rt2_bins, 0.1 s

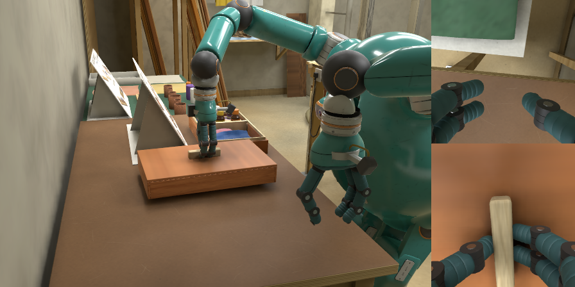R 497 -55 91, 1 0 -100, -10 100 0, 12, tips 0 -15 145, 12 14 146, -12 14 146. L 365 426 152, 0 0 -100, 100 10 0, 36, tips 0 27 145, 12 -26 146, -12 -26 147. Base. Camera 675 993 502, -18 -92 -34, -98 19 0

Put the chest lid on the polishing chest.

0 128 128 132 127 130 128 255 128 128 128 128 128 128 128 128 128 128 128 128 128 128 128 182 128 128 128 128 128 128 128 128 128 128 128 128
